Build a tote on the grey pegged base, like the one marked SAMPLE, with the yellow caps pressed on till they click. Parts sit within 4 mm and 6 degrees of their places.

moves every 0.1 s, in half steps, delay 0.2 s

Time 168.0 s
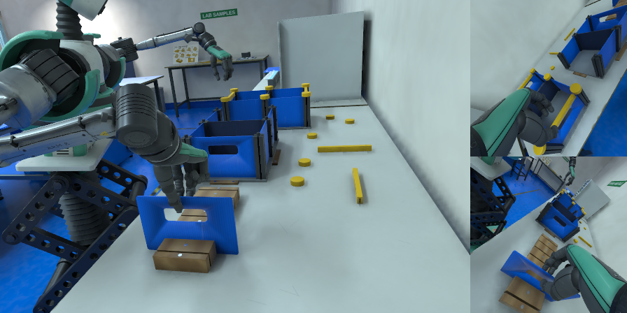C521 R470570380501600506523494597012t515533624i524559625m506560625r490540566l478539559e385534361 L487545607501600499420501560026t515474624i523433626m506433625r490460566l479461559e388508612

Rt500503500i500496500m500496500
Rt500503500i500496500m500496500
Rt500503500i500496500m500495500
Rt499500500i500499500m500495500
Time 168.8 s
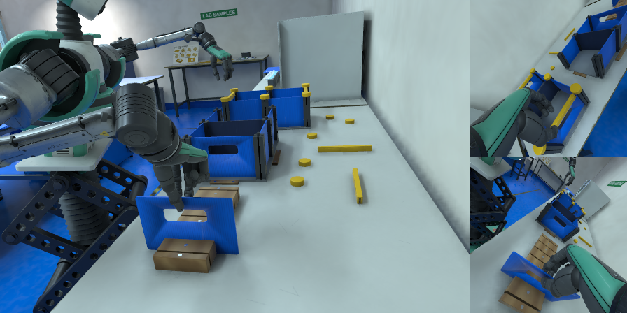C521 R470570380501600506523494597000t515537624i524552625m506553625r490540565l479539559e385534361 L487545607501600498420501560026t515474624i523433626m506433625r490460566l479461559e388508612

R500480500r500500497l501500498
R500458500m500497499r500500497l500500498e508498498
R499438502i499495498r500500497l500500498e511498497
R502418515r500500497l500500498e517490494
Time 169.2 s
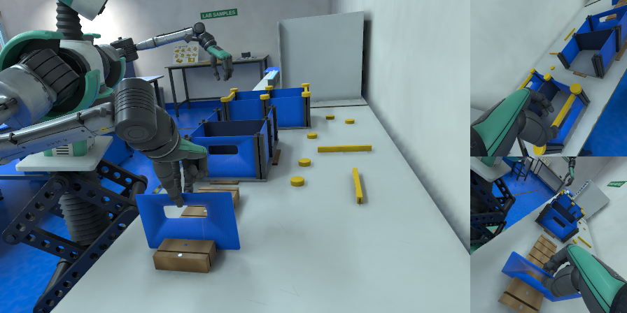C521 R470566380501600506523494597000t515538624i524552626m506553624r490540562l479540556e386534360 L487545607501600499420501560026t515474624i523433626m506433625r490460566l479461559e388508612

R506408534e526486492
R514412567t501507498r500501497l500501498e534480490
R522424595e539474489
R526434616500500500500e547468488
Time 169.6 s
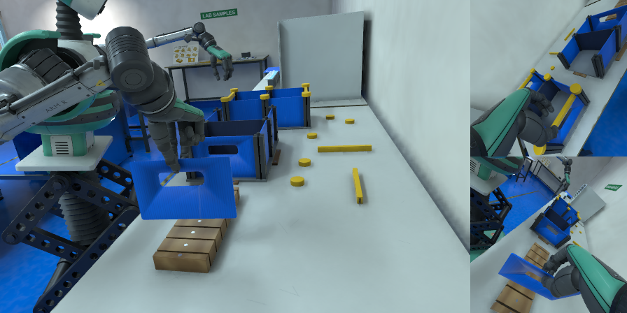C521 R471549387501600506523494597000t515538624i524552625m506553625r490540559l479540554e391532359 L487545607501600499420501560026t515474624i523433626m506433625r490460566l479461559e388508612

R528440624i499497499r500501499l500501498e557460490
R528442629501500498500e567452493
R528442629
R526442628501500498500i499496498r499501499
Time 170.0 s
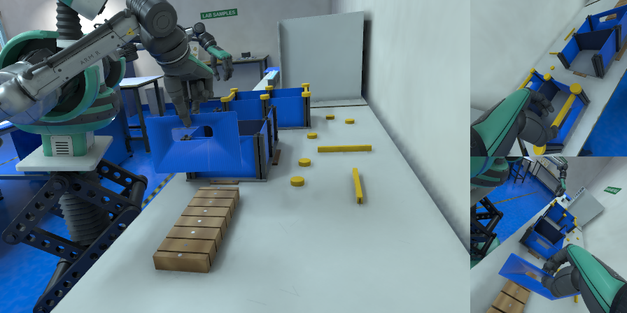C521 R476536412501600505523494597000t515538624i524552625m506553625r490541557l478541551e403523357 L487545607501600499420501560026t515474624i523433626m506433625r490460566l479461559e388508612

R527444630
R528456633502500497500
R531470635
R532484638502502497500e585424544
